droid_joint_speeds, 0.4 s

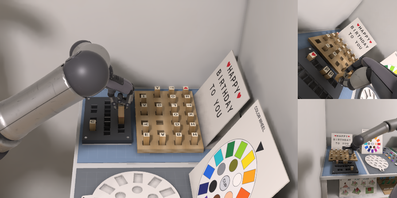R joints 139 35 46 121 -98 -75 115, 472 -122 91, 0 0 -100, 80 -60 0, 5, tips 13 26 105, 13 51 106, 6 37 56, -8 35 50. Torso joints 647. Base. Camera -194 -986 927, 53 60 -60, 77 -64 4

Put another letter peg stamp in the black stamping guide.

[-0.13, -0.07, -0.09, 0.02, -0.15, 0.09, 0.19, 1.00, 0.000, 0.000, 0.000, 0.000, 0.000, 0.000, 0.000, 0.000, 0.000, 0.000, 0.000, 0.000, 0.000, 0.000, 0.000, 0.000]
